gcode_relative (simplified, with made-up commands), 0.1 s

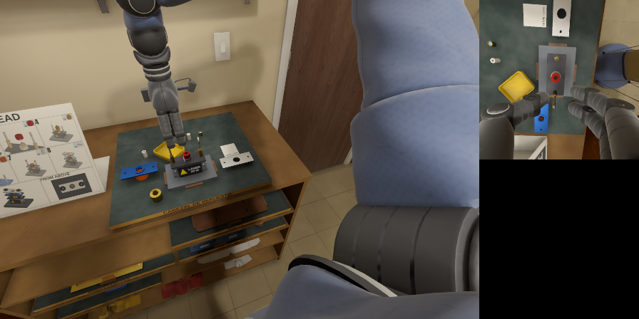R 636 -177 201, -1 1 -100, -96 27 1, 32, tips 0 -28 177, 15 27 178, -15 27 178. Base. Camera 122 -53 588, 58 -41 -70, -57 -82 0

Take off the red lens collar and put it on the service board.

G91 G1 X1.7 Y-4.9 Z-18.2 A0.0 B0.0 C0.0 S32.5
